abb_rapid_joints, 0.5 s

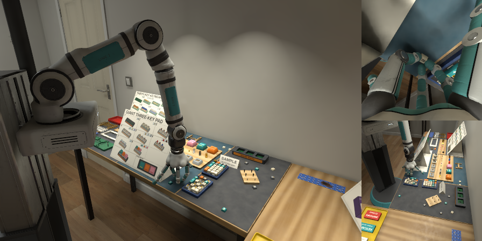R joints -9 59 111 0 10 78, 486 72 23, 0 0 -100, 36 -93 0, 13, tips 0 -14 146, 111 -36 131, 8 12 147, -9 12 146, -109 -36 132. Torso joints 872. Base. Camera 255 -787 644, 26 90 -34, 96 -29 -2
MoveAbsJ [-9.4,58.7,111.2,0.4,10.2,77.8], vmax, fine, tool0;
g_MoveTo 13.0;
Set_thumb [0.0,-13.9,146.3];
Set_index [111.1,-36.0,130.9];
Set_middle [8.3,12.2,147.0];
Set_ring [-8.6,12.0,145.8];
Set_little [-109.4,-35.6,132.4];
Set_torso [871.8];
Set_base [0.0,0.0,0.0];

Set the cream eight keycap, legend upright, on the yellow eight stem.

MoveAbsJ [-9.4,54.8,113.5,0.4,11.8,77.8], vmax, fine, tool0;
g_MoveTo 11.3;
Set_thumb [0.0,-13.7,145.8];
Set_index [111.1,-35.9,130.9];
Set_middle [7.4,10.3,146.0];
Set_ring [-9.0,12.9,146.0];
Set_little [-111.0,-36.2,130.7];
Set_base [0.0,-0.1,0.0];
